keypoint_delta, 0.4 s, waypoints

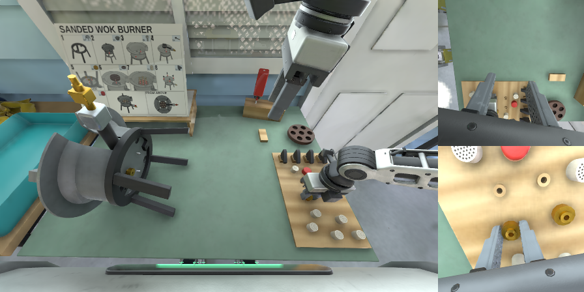R 300 484 167, 0 100 0, 100 0 -1, 25. L 108 171 236, -14 99 3, 22 0 98, 44. Base. Head 0 52. Camera 497, 0 79 62, 100 0 0

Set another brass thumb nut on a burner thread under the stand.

R497473504513499501463501502 L500500500 B500500500 E501499
